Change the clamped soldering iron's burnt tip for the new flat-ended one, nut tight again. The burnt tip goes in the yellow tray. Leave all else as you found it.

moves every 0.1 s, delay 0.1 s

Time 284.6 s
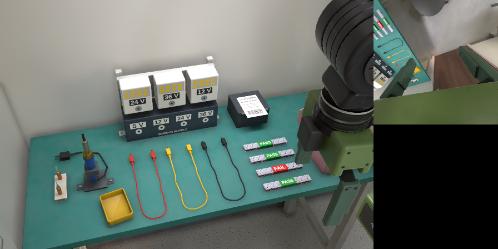C542 R548614336500600500511500401104e621461344

hold
B500501497
B500504488
B500507475
B500511463
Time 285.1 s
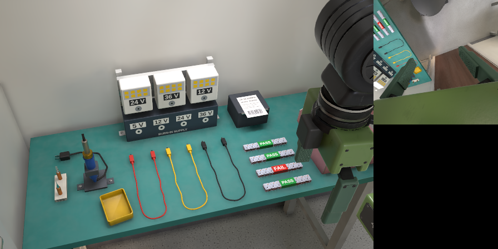C542 R548614338500600500509500400104e621461343

B499515452
B499518443
B498520436
B496521430
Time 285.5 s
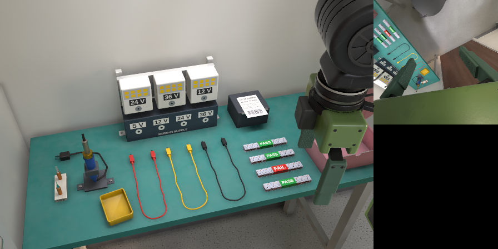C542 R549614346500600500493500400104e622461341

B496522427
B494522425
B492522426
B492521428
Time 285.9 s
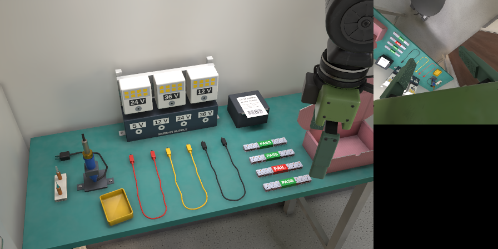C542 R556614359501600500471500404104e625461337

B492519433
B491516440
B491513449
B494510459
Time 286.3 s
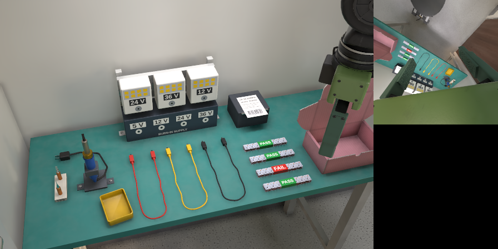C542 R565614368500600500452500412104e629461333

B495507470
B497504481
hold
hold
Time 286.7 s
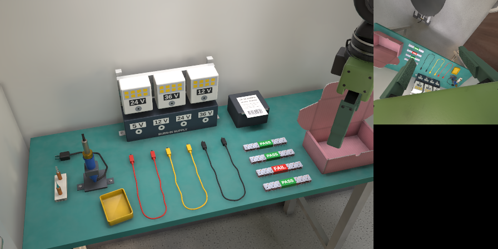C542 R570613372500600500445500416104e631461331

hold
hold
hold
hold
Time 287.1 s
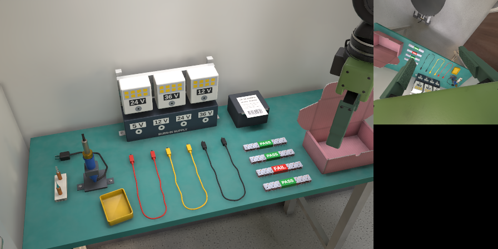C542 R570614372501600500446500416104e631461331

hold
hold
R490504503500504500500
R479508507500508501500
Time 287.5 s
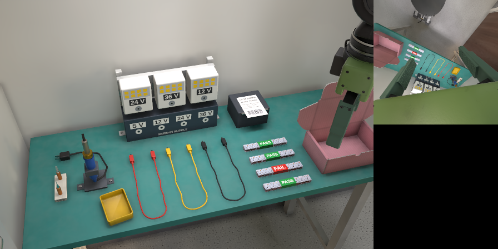C542 R569614372500600500445500417104e631461331

R466513511500513500500
R460516512500517500500
R454517513500518500500
R453518514500518501500
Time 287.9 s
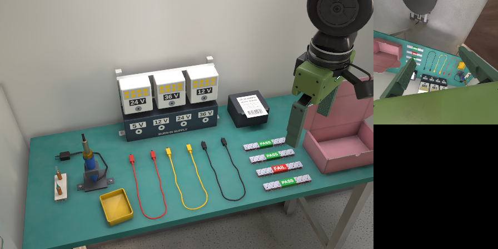C542 R554620377501600500428500431104e615463340

R454518514500518501500
R454518514500518500500
R453518515500519500500
R453518515501519501500
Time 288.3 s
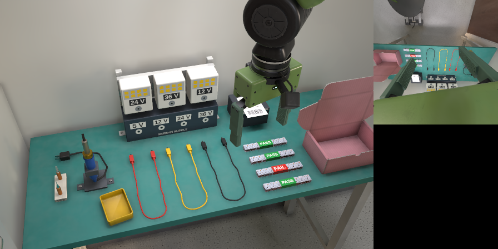C542 R533628383501600500412501453104e593469350

R453517514501518501500
R453517513500518501500
R454518515500519501500
R454518515500519500500
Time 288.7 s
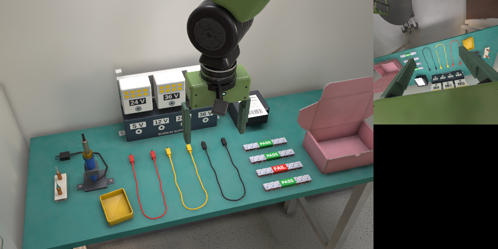C542 R512636389500600500402500481104e574477358

R453518514500518500500
R453518514500518501500
R454517514501518501500
R454517514501519501500
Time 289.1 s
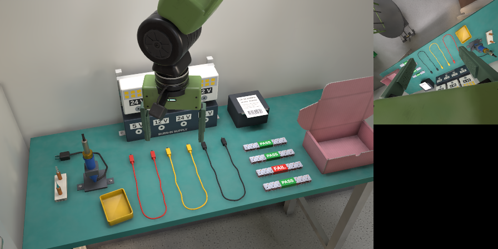C542 R491644396500600500400501510104e556487365

R453518514500519501500
R454518515500518501500
R454518514500518500500
R454517513500518500500
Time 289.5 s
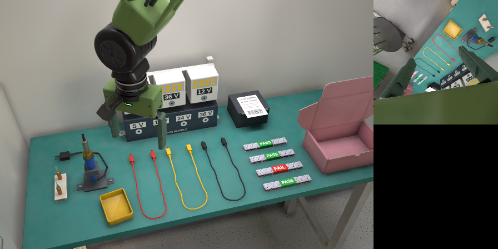C542 R471651402500600500407500538104e541499370

R459516513500516501500
R465513511501514501500
R473510508501511501500
R480508506500508501500
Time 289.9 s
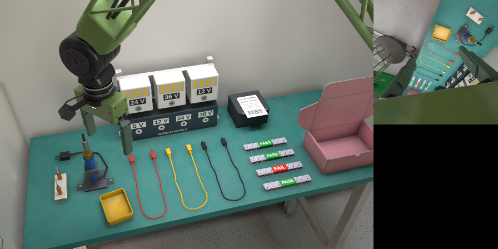C542 R453658407501600500419500559104e528511374

R490503504
R496501502500501500500
hold
hold
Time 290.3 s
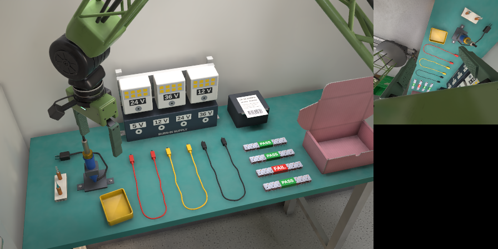C542 R449660408500600500422500563104e524515376

hold
R500500500
R499501501500501500481
R496502506500504500500
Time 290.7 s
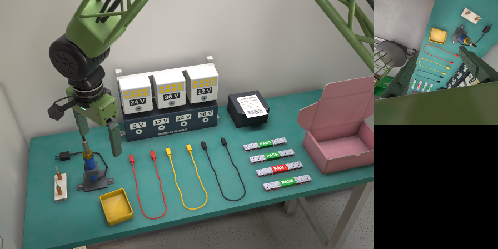C542 R449660408500600500422500563104e524515376

R492503511500508500500
R487506518500512500500
R483509523500515500500
R482512525500517500500
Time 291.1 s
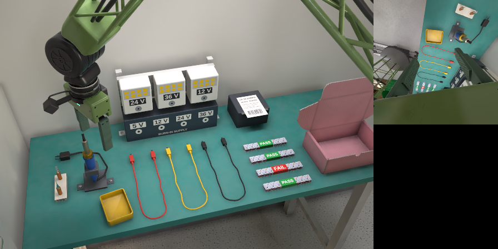C542 R445662415500600500432500574085e522518379

R481513525501518500500
R482514525501518500500
R482516524500518501500
R483519523500518501500
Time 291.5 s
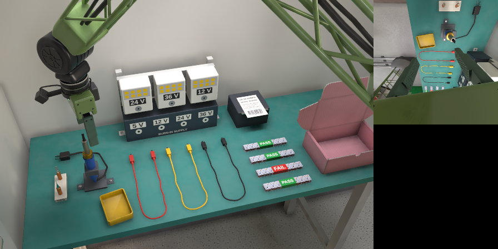C542 R436668426501600500455500589085e516528386

R485521521500517500500
R488523517500516500500
R492524512501515501500
R495521507501512501500
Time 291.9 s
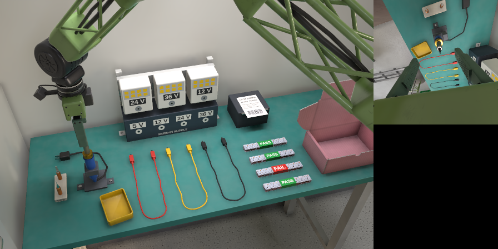C542 R430677434500600500480500598085e510540392

R497518503500509500470
R499522501500509500500
R500526500500509500500
R500524500500508500500
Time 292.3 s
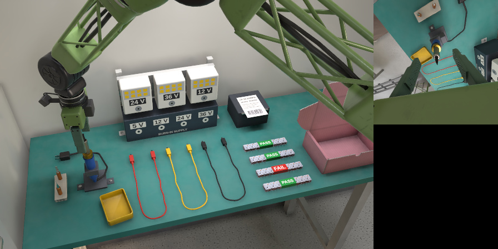C542 R429687435500600500496500600069e507547395

R500520500500507500500
R500512500
R500505500500501500500
hold
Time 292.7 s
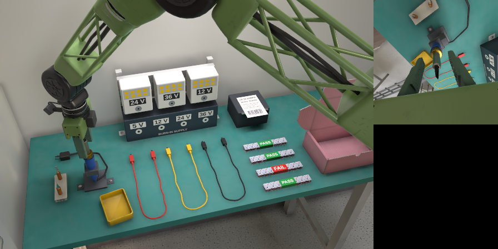C542 R429694436500600500503500600055e504552396

hold
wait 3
R500507500500500500485
R500513501
R500516501
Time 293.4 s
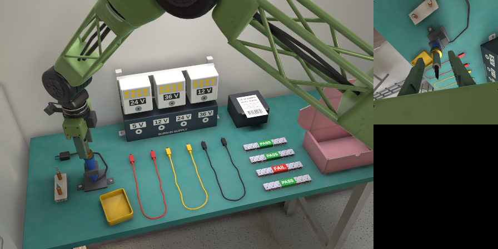C542 R429695435500600500504500600055e504553397

R500514501
R500509501
R499504500500500501478
R500501500
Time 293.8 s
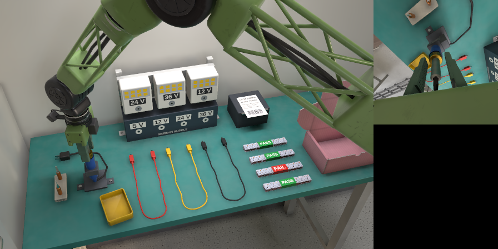C542 R429701436501600500504500600040e502557398

hold
hold
R500501500500488500500
R500501500500474500500
